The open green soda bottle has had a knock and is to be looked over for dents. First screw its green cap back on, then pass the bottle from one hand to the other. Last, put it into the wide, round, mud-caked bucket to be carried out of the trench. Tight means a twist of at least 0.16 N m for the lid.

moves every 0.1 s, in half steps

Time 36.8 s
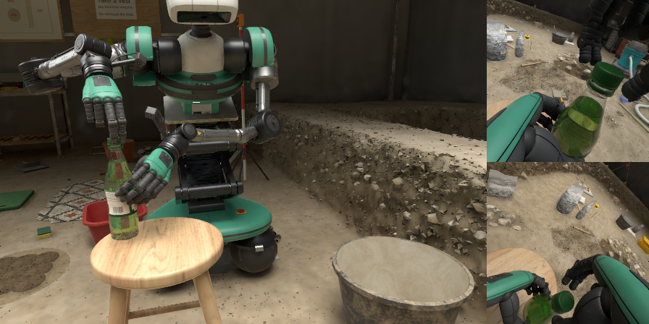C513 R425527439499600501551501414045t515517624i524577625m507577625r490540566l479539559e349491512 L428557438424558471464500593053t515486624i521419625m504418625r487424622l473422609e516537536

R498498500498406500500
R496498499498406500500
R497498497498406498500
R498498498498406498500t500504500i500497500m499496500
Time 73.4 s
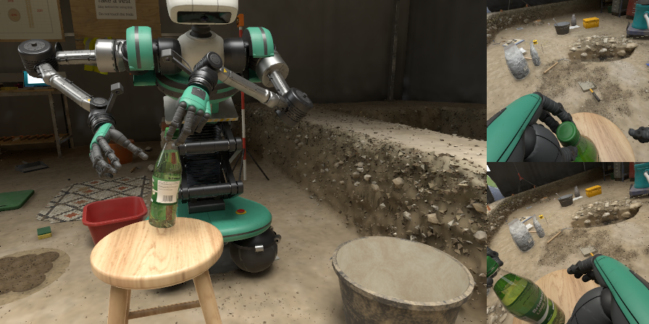C513 R427544451573563475467500405096t515489623i521602625m504604625r487605622l472603603e339476530 L457529444452587487474500597016t510470624i522438625m499440624r490457556l478458551e539520521

L500504502
L502504502
L502504502
L500502502
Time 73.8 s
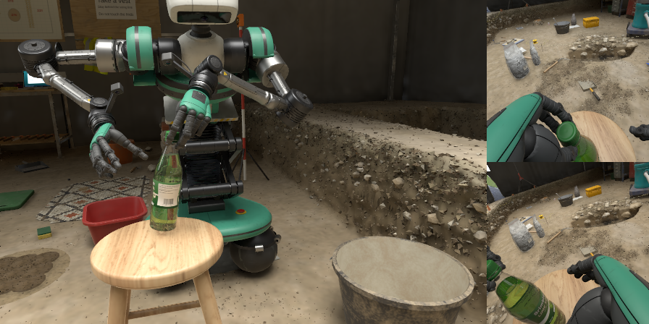C513 R427544451573563475467500405096t515489623i521602625m504604625r487605622l472603603e339476530 L457530444452587487474500597016t510470624i522438625m499440624r490457556l478458551e539521522

L500500502
L500502502
L502502502t508463482i498519492
L502502500
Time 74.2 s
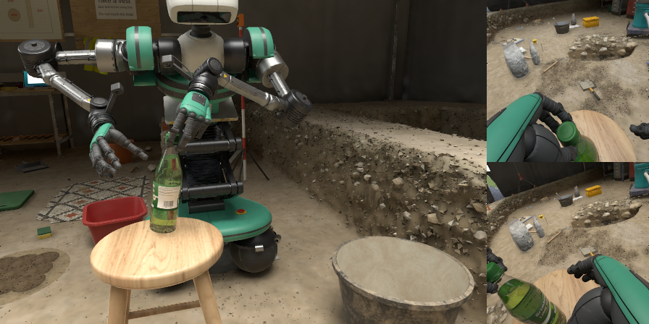C513 R427544451573563475467500405096t515489623i521602625m504604625r487605622l472603603e339476530 L457532444451587487474500597016t511470624i523438625m499440624r490457556l478458551e539521522

L502502500
L500504502
L500506502
L500508502
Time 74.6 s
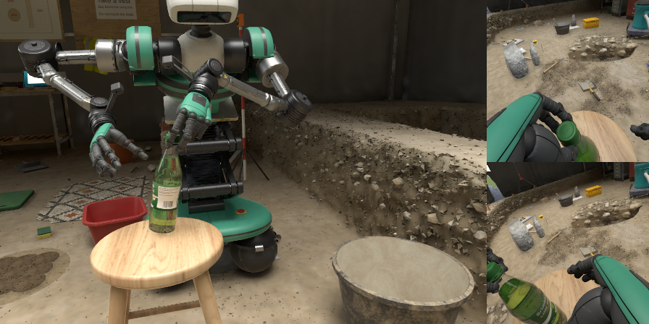C513 R427544451573563474467500405096t515489623i521602625m504604625r487605622l472603603e339476530 L457532444451586487474500597016t511470624i523438625m499440624r490457556l478458551e539522523

L500496500
L500496502
hold
hold
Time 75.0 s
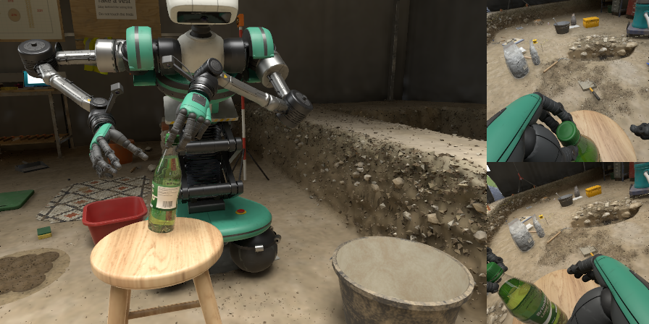C513 R427545451573563475467500405096t515489623i521602625m504604625r487605622l472603603e339476530 L457532444451586487474500597016t512470624i523437625m499440624r490457556l478458551e539522523

hold
hold
L496496501500500498500
L488496499501500494500
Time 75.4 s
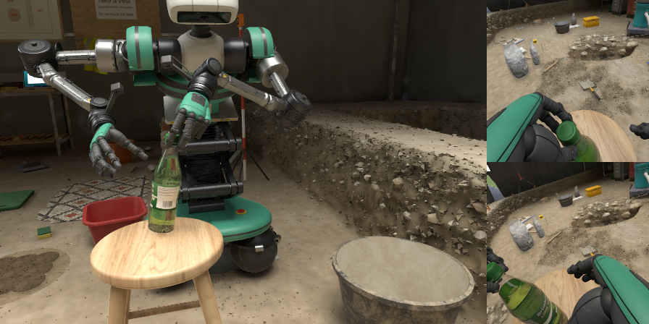C513 R427544451573563475467500405096t515489623i521602625m504604625r487605622l472603603e339476530 L456532444452587488474500597016t512470624i523437625m499440624r490457556l478458551e539521522

L480498497502500490500
L474500498503500486500
L470502497504500484500
L470502497504500484500
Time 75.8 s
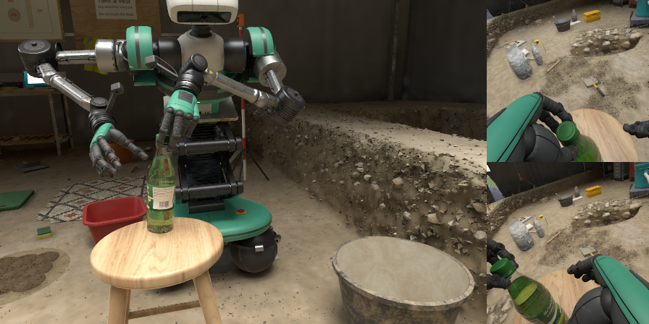C513 R427544451573563474467500405096t515489623i521602625m504604625r487605622l472603603e339476530 L451532444461592490475500597016t512470624i523438625m499440624r490457556l478458551e532518518

L478504499503500488500
L486506499502500492500t504471489i498515495m506518491
L492506500t501490498i499505499m502505498
Lt499500500i499500500m498500500
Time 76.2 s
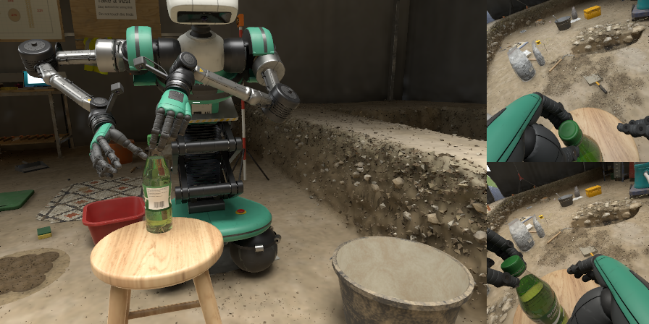C513 R427544451573563474467500405096t515489623i521602625m504604625r487605622l472603603e339477530 L448532444466594491475501597018t513471624i523436625m503440625r490457556l478458551e528516515

Lt499501499i500499499m494500499
Lt499501499i500499499m497497500
Lt500502500i500499500m498497500
Lt501506500i500495500m500493500r500501502l500501502
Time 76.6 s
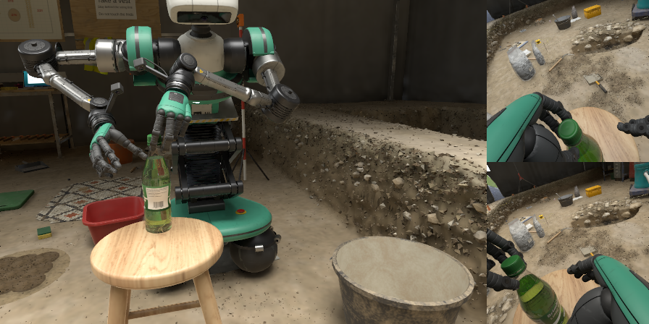C513 R427544451573563475467500405096t515489623i521602625m504604625r487605622l472603603e339476530 L448533443466594491475500597023t512474624i523434625m499437624r490457556l478458551e528517515

Lt502511501i500488501m501487501r500503504l501502503
Lt503512500i501488500m503486501r500502507l501502505
Li501493500m505491501l500501503
Lt502503500r500500504l500500502
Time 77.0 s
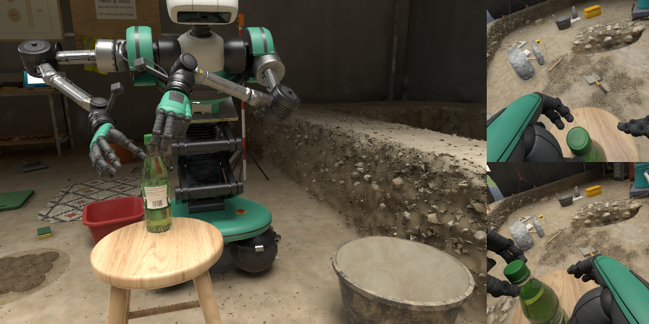C513 R427544451573563475467500405096t515489623i521602625m504604625r487605622l472603603e339476530 L448533443466594491475500597049t514487624i524422625m503423625r490459563l478461556e528517515

Lm504499500l500500502
L500498500500500498500m502498500r500500502
L498490500503502488500i500499500r500500502l501500502
L494482499505506477500t501499500m501499500
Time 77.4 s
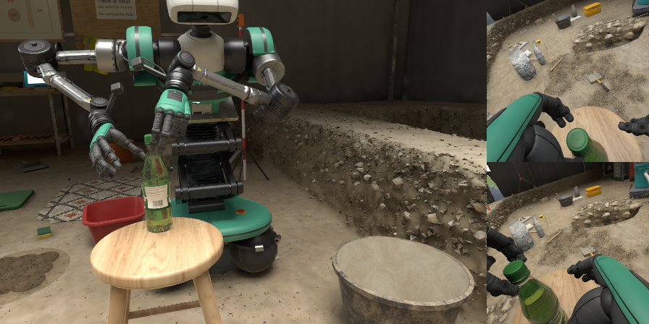C513 R427544451573563475467500405096t515489623i521602625m504604625r487605622l472603603e339476530 L448532443471596493476500597051t515487624i524421625m506421625r490459566l479461558e527515514

L492476498507508469500t501498500l501500502e473446467
L492476498508510465500e476428462
L494476499506510466500t501498500e477424464
L497478497505508470500e477434474
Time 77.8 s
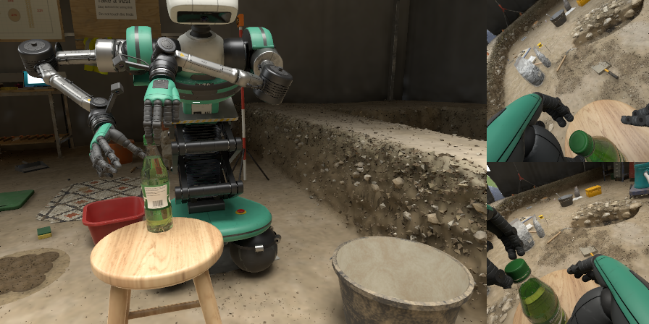C513 R427544451573563475467500405096t515489623i521602625m504604625r487605622l472603603e339476530 L447527443495600499483501599050t515486624i524421625m506421625r490459566l479461560e521502507

L498486498504504482500t500498500e485460486
hold
L500498502
hold
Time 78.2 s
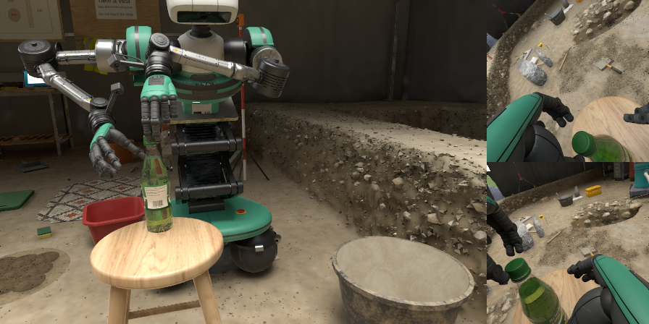C513 R427544451573563475467500405096t515489623i521602625m504604625r487605622l472603603e339476530 L447526443500600500485500599049t515485624i524421625m506421625r490459566l479461560e519497505

L497498503m500501500
L492502508i500501500
L486504515i500503500m500502500e498492498
L486506517t500494499m500503499l500500499e499486496
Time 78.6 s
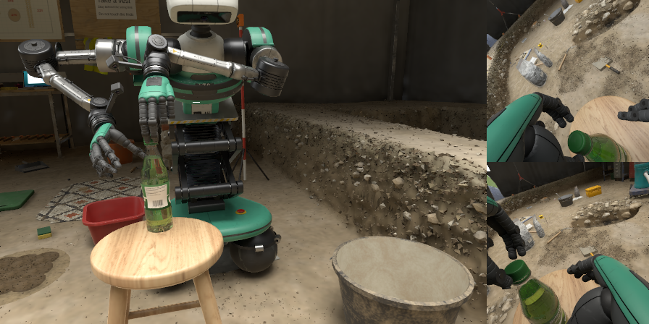C513 R427544451573563475467500405096t515489623i521602625m504604625r487605622l472603603e339476530 L445527446500600500485500599047t515485624i524423625m506423625r490459566l479461560e519496505

L489504514t501485498i499506499m500507498r500500497l500500497e499488496
L492502508t501478496i499510499m500510498e498494498
L497500503t500504501i500499501m500498501r500500501l500500501
Lt499513502r500500502l500500502
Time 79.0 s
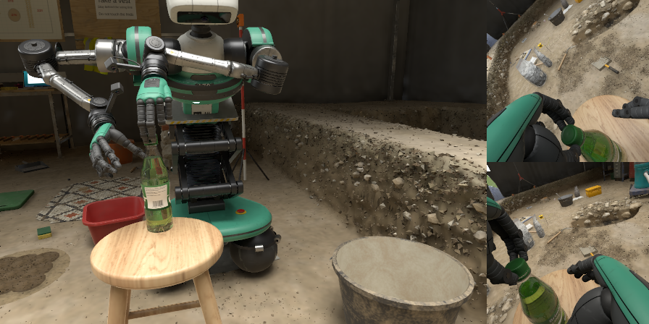C513 R427544451573563475467500405096t515489623i521602625m504604625r487605622l472603603e339476530 L444527447500600500485500599028t516472623i523428625m506429624r490460564l479461558e519495505

Lt500502501i500501500m500500501
Lt502479496i499511498m499511498r500500498l501500499
Lt503465489i498517496m499517495r500500497l501500497
Lt503467487i499515496m499515494r500500497
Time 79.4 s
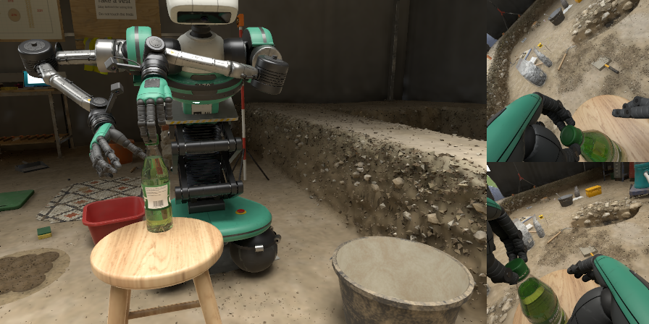C513 R427544451573563475467500405096t515489623i521602625m504604625r487605622l472603603e339476530 L444527447500600500485500599024t516470623i523431625m506431624r490460563l479461557e519495505

Lt502476491m500514495r500500497l501500497
Lt501481493i499513497m500512496r500500497
Lt501480493l500500498
Lt501478492r500500497l500500498
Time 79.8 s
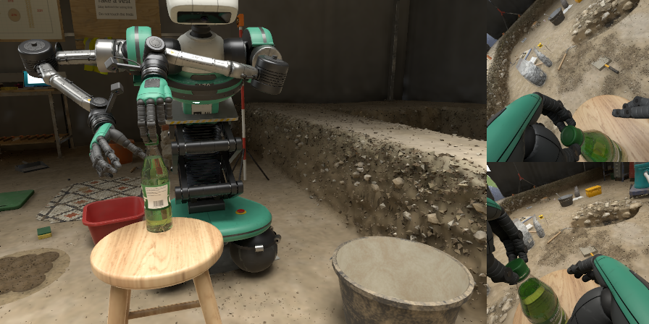C513 R427544451573563475467500405096t515489623i521602625m504604625r487605622l472603603e339476530 L444527447500600500485500599023t516470623i524432625m506432624r490460560l479461554e519495505

hold
Lt502475491m500512496r500499497l500499498
Lt502474490i498513496
L500496502i498514496m500513495
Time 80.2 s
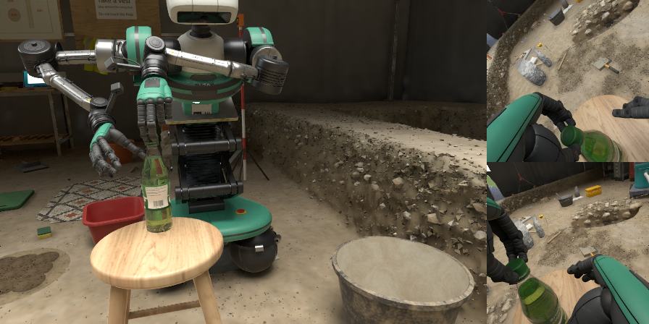C513 R427544451573563475467500405096t515489623i521602625m504604625r487605622l472603603e339476530 L444527447500600500485500599023t516470623i524432625m506432625r490459557l479460552e519495505

L500490502t502473490m500514495r500499499l500499499
L500482500t502472489e503480497
L500470500t503469487i498516495m500515494r499499499l500499499e504464493
L500466500t503468485i498517494m500516493r499499499e506458493
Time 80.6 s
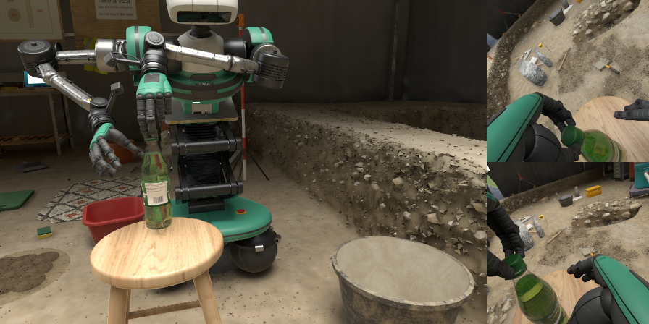C513 R427544451573563475467500405096t515489623i521602625m504604625r487605622l472603603e339476530 L444524447500600500485500599023t516470624i524432625m506432625r490458556l478458551e519491504

L500474502t503466485i497519494m500519493r500498499e503472495
hold
hold
hold
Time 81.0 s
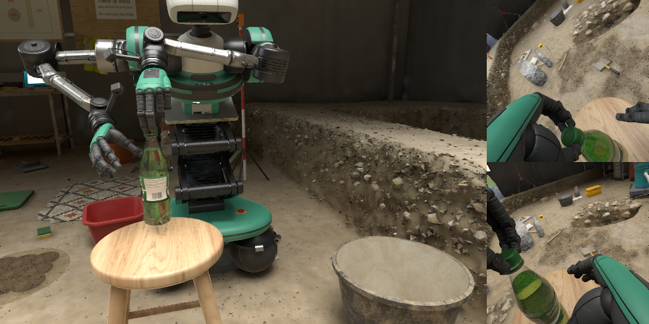C513 R427545451573563475467500405096t515489623i521602625m504604625r487605622l472603603e339476530 L444522447500600500485500599023t516470624i523432625m506433625r490457556l478458551e520488503

L511478505e513482499
L525462508e528466496
L542458512500498500500e543468500
L560464516502496500500e556484505
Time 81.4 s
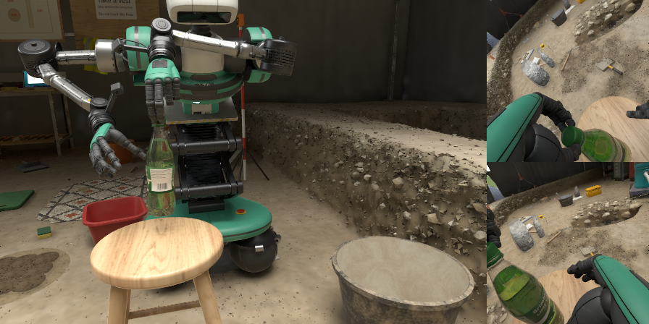C513 R427544451573563475467500405096t515489623i521602625m504604625r487605622l472603603e339476530 L450516449500600500484500599023t516470624i523432625m506433625r490457556l478458551e525483503

L581474523500492500500e573496513
L596488528500490500500e586506520
L602494530502490500500e590510529
L604496530502490500500e587508534
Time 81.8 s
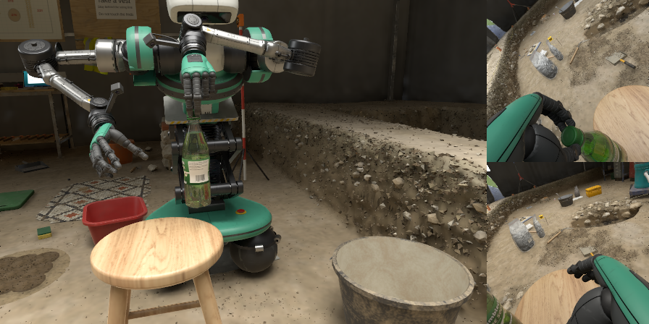C513 R427544451573563475467500405096t515489623i521602625m504604625r487605622l472603603e339476530 L471514454500600500477500597023t516470624i523432625m506433625r490457556l478458551e543484507

L604494530500490500500e585506540
L602496530502490498500e582506546
L602496530502490498500e578504553
L604496530500488500500e577502559
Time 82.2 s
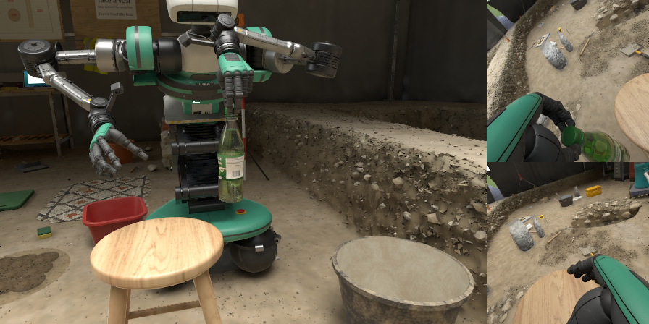C513 R427544451573563475467500405096t515489623i521602625m504604625r487605622l472603603e339476530 L493514460500600499470501595023t516470624i523432625m506433625r490457556l478458551e561485517

L604502530500488500500e575504566
L602508528502490500500e570504571
L600508527502490500500e565500576
L600514529502490498500e559500581
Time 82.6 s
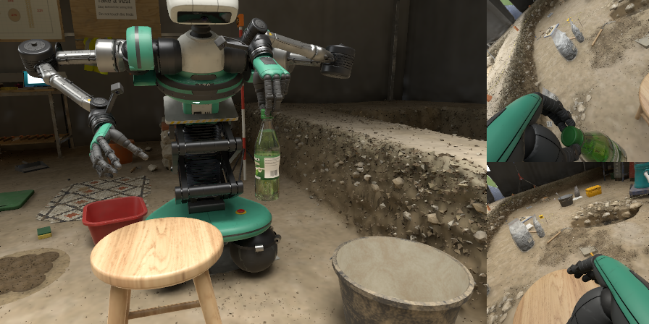C513 R427545451573563475467500405096t515489623i521602625m504604625r487605622l472603603e339476530 L516516466499600500462500593023t516470624i523432625m506433625r490457556l478458551e576486533

L600518529500490498500
L598524529500490500500
L596530528500490500500
L597532526500492498500
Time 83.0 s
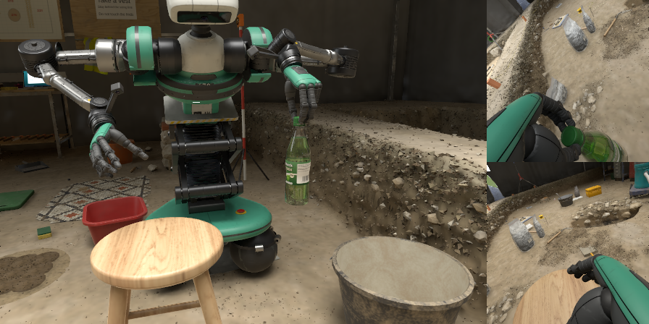C513 R427544451573563475467500405096t515489623i521602625m504604625r487605622l472603603e339476530 L534522471500600500457500590023t516470624i523432625m506433625r490457556l478458551e586486552

L595536526500492498500
L592540527500490500500
L588546526500490500500
L586550526500492500500
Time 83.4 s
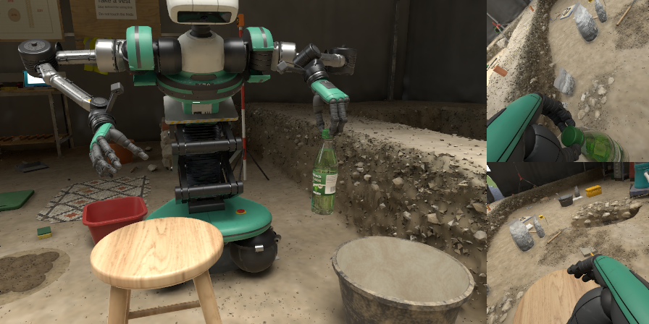C513 R427544451573563475467500405096t515489623i521602625m504604625r487605622l472603603e339476530 L557533476500600500450500587023t516470624i523432625m506433625r490457556l478458551e590483570

L586552526500492500500
L586552526500492500500
L587552524500492500500
L587552524498492500500
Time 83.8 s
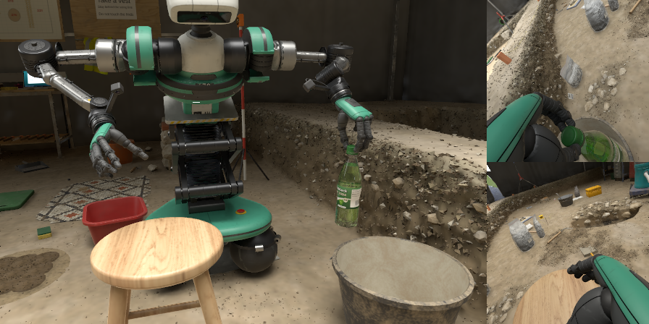C513 R427544451573563475467500405096t515489623i521602625m504604625r487605622l472603603e339476530 L576546481500600500445499584023t516470624i523432625m506433625r490457556l478458551e590480581

L584552526498492500500
L584552526500492500500
L584554526500492500500
L584554526500492498500
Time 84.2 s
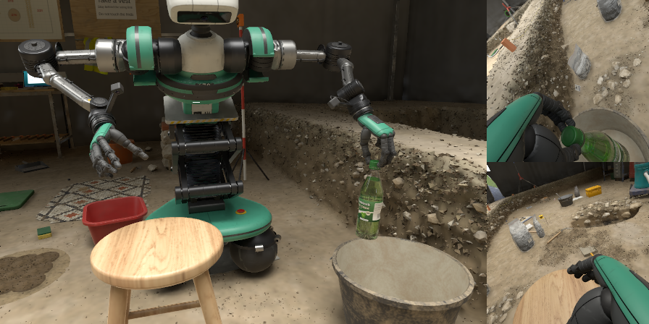C513 R427544451573563475467500405096t515489623i521602625m504604625r487605622l472603603e339476530 L594559486499600500440499580023t516470624i523433625m506433625r490457556l478458551e590478586

L579562524500492498500t502465485i499518494m499519491
L569568520498492500500
L553576518498494500500
L540580515
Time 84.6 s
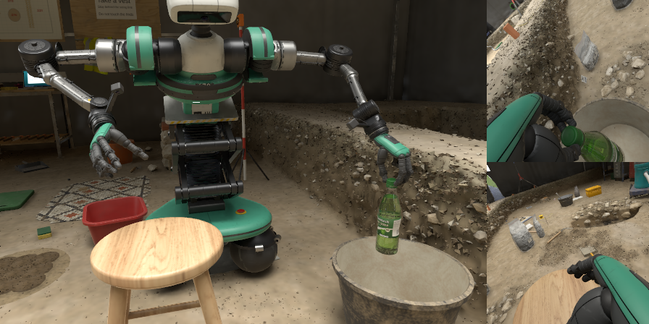C513 R427544451573563475467500405096t515489623i521602625m504604625r487605622l472603603e339476530 L608575490500600500436500577023t515471624i525433625m506433625r490457556l478458551e590482584

L524584510500498500500
L513586507
L503586505e494542464
L499586506e492544463
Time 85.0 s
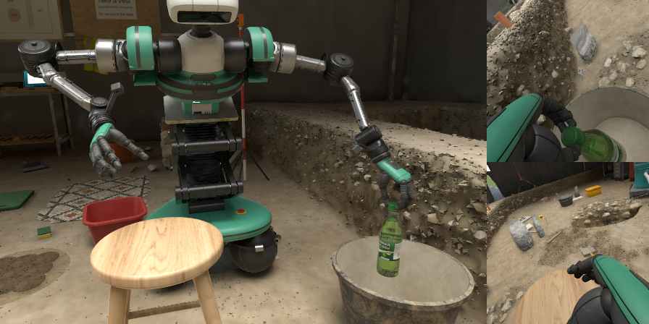C513 R427544451573563475467500405096t515489623i521602625m504604625r487605622l472603603e339476530 L611595491499600500436499577022t515471624i525434625m506433625r490457556l478458551e589491577

L498584502e488550464
L495588505e483558465
L495586503
L495586503500500498500
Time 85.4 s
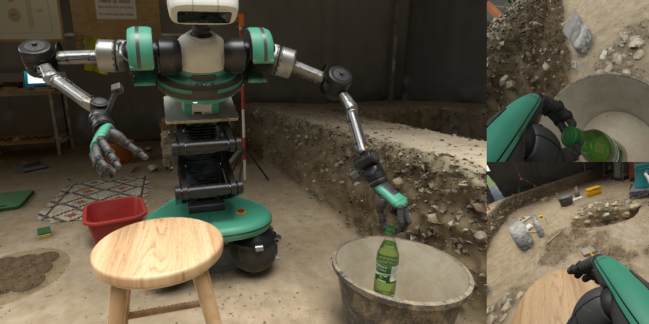C513 R427544451573563475467500405096t515489623i521602625m504604625r487605622l472603603e339476530 L610615492499600500435500576022t515471624i525434625m506433625r490457556l478458551e585503569

L496584501
L496580501
L498566502
L500546502
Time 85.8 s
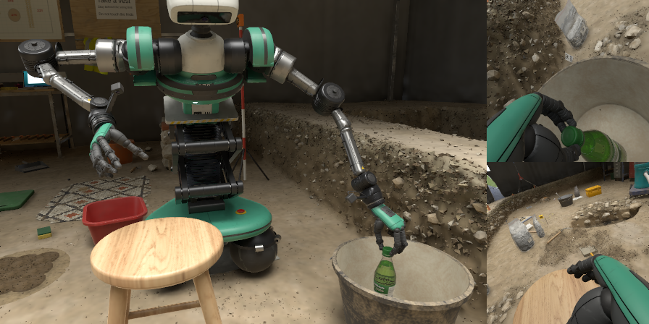C513 R427544451573563475467500405096t515489623i521602625m504604625r487605622l472603603e339476530 L609632493499600500435499576022t515471624i525434625m506433625r490457556l478458551e577517563

L500522500
hold
hold
Lt504465484i496517494
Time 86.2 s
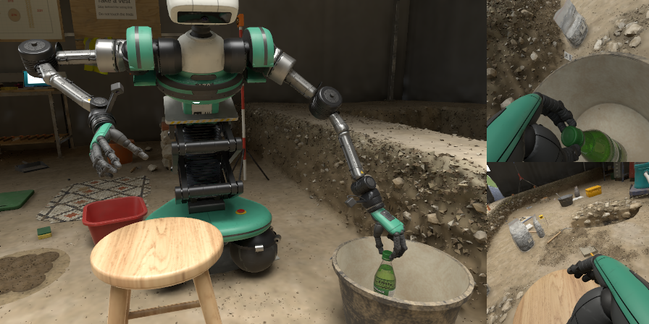C513 R427544451573563475467500405096t515489623i521602625m504604625r487605622l472603603e339476530 L609635493500600500435500576023t515471624i525434625m506433625r490457556l478458551e574520561

hold
hold
L500498500
L500502500
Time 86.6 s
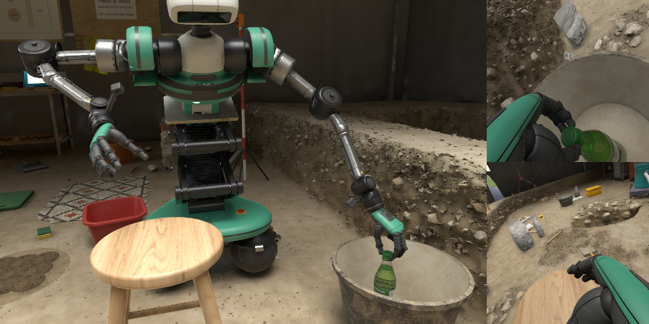C513 R427544451573563475467500405096t515489623i521602625m504604625r487605622l472603603e339476530 L609635493500600500435500576023t516471624i523433625m506433625r490457556l478458551e574520561

L500506500
L500506500
L500506500
L500506500
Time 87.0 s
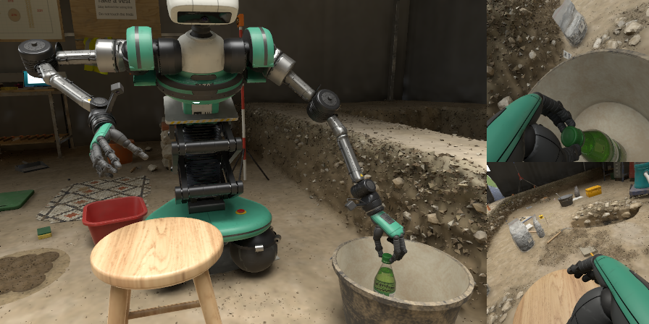C513 R427544451573563475467500405096t515489623i521602625m504604625r487605622l472603603e339476530 L609638493500600500435500576023t516471624i523433625m506433625r490457556l478458551e572523559

L500506500
L500506500
L500506498
L502506498
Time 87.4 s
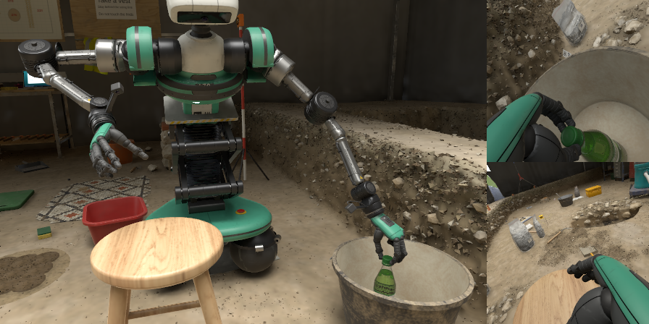C513 R427544451573563474467500405096t515489623i521602625m504604625r487605622l472603603e339476530 L610639492500600500435500576023t516471624i523433625m506433625r490457556l478458551e569525558

L498494502
L499494504
L502496500
hold
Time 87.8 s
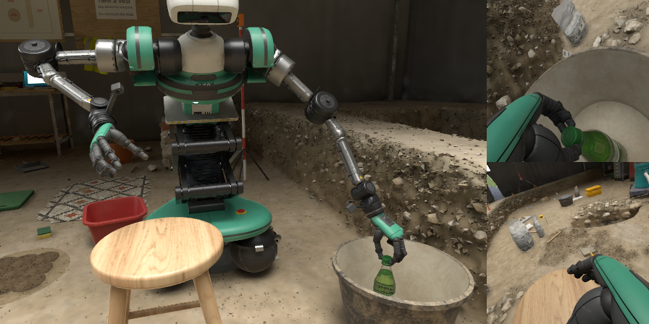C513 R427544451573563475467500405096t515489623i521602625m504604625r487605622l472603603e339476530 L609639493500600500435500576023t516471624i523433625m506433625r490457556l478458551e569525558

hold
hold
L500498498498502500500t502465484m500518492
L500502498t501472489i499514496m500513494
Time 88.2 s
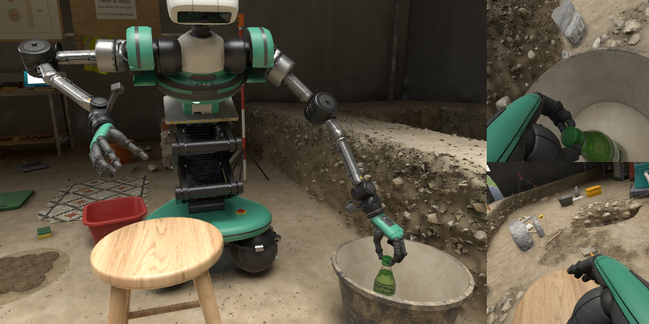C513 R427544451573563475467500405096t515489623i521602625m504604625r487605622l472603603e339476530 L609639492500600500435500576023t516471624i523433625m506433625r490457556l478458551e569525558

L500502500500500500500t500490498i500505499m500505499
Lt500501500i500499500m499500500
Lt500501500i499499500m500499500
Lt500501500i499498500m500498500
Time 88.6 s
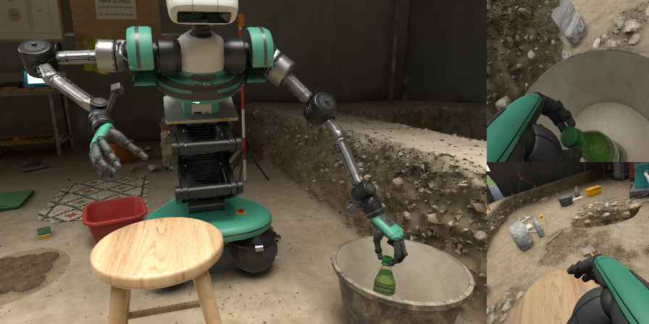C513 R427544451573563475467500405096t515489623i521602625m504604625r487605622l472603603e339476530 L609639492500600500435500576027t516474624i523432625m506432625r490457556l478458551e569525558

Lt500501500i499497500m500498500
Lt500506500i500494500m500494500r500501501l500501501
Lt500513499i501489500m500490500r500501502
Lt499513499i501492500m500492500r500502506l501502505
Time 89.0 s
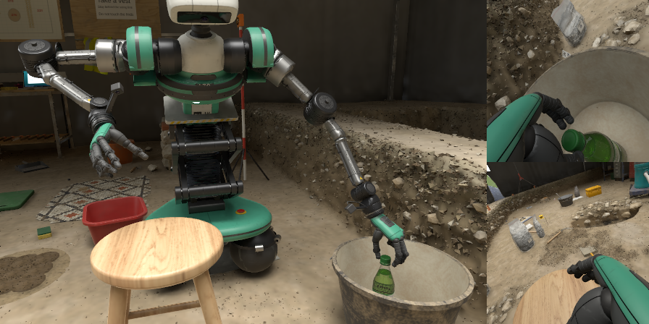C513 R427544451573563475467500405096t515489623i521602625m504604625r487605622l472603603e339476530 L609640493500600500435500576045t516483624i523423625m506424625r490458557l478459552e568525558

Li501497500m500496500r500501504l501501504
L500496500t500502500i500499500m500498500r500502506
L500480502t500500501i500498500m500497500r500501505l501501503
L500460502t500500501i500497500
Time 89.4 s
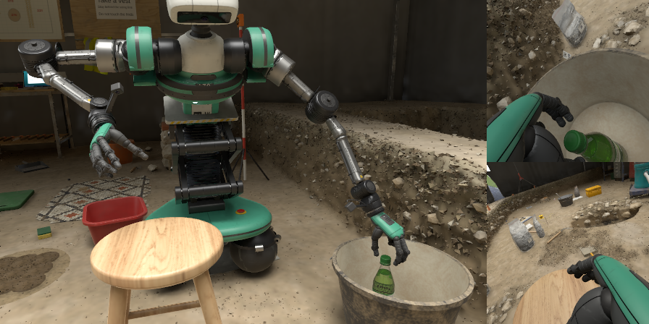C513 R427544451573563475467500405096t515489623i521602625m504604625r487605622l472603603e339476530 L610637493500600500435500576053t515488624i524420625m506420625r491460565l479461557e570524559

L497444503t500504500i500494500m500494500l500501502
L494432507t500502500i500497500m500497500l500500502
L486420515t500506500i500494500m500494500
L479410520t500502500i500498500m500498500
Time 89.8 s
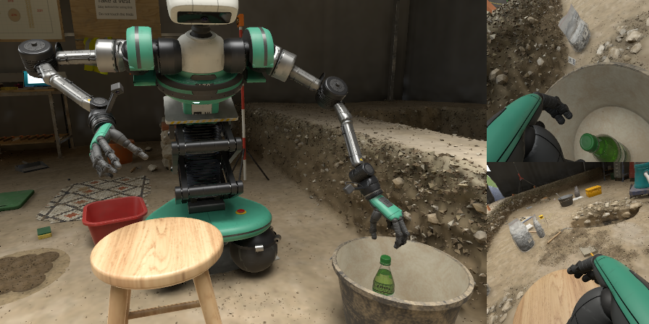C513 R427544451573563475467500405096t515489623i521602625m504604625r487605622l472603603e339476530 L608621494501600500435501576064t515492624i524414625m506414625r490460566l479461559e581512568

L477406521t500506500i500494500m500494500
L477410521t500502500i500498500m500498500
L479430518502500502500t500505500i500495500m500495500
L487452513
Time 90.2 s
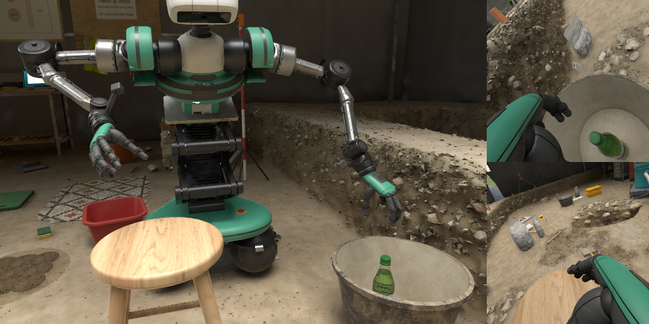C513 R427544451573563474467500405096t515489623i521602625m504604625r487605622l472603603e339476530 L603604498500600500436500576072t515497624i524409625m506409625r490460566l479461559e588497578

L494476507
L498492502
hold
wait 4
L500498498
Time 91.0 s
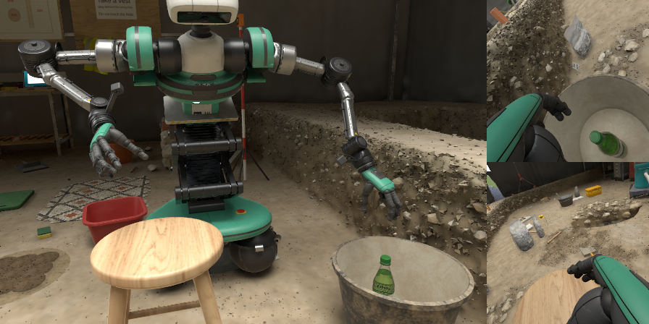C513 R427544451573563475467500405096t515489623i521602625m504604625r487605622l472603603e339476530 L603602499500600500436500577075t515498624i524408625m506408625r490460566l479461559e588494579

hold
hold
hold
hold
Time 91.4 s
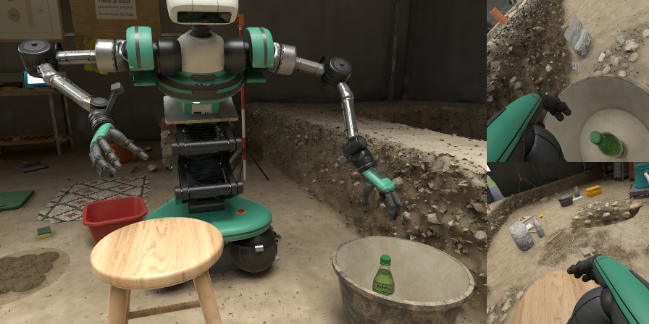C513 R427544451573563474467500405096t515489623i521602625m504604625r487605622l472603603e339476530 L603602498500600500436500577075t515498624i524408625m506408625r490460566l479461559e588494579

hold
hold
hold
hold
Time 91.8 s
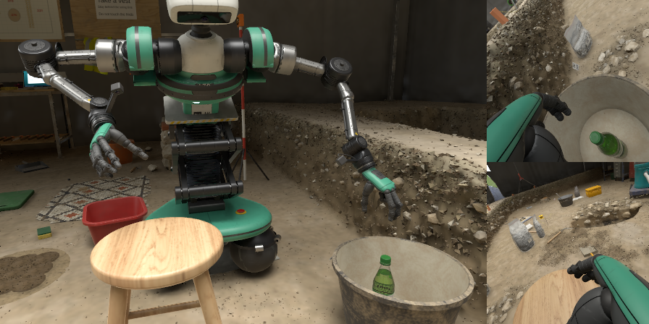C513 R427544451573563474467500405096t515489623i521602625m504604625r487605622l472603603e339476530 L603602498500600500436500577075t515498624i524408625m506408625r490460566l479461559e588494579

done
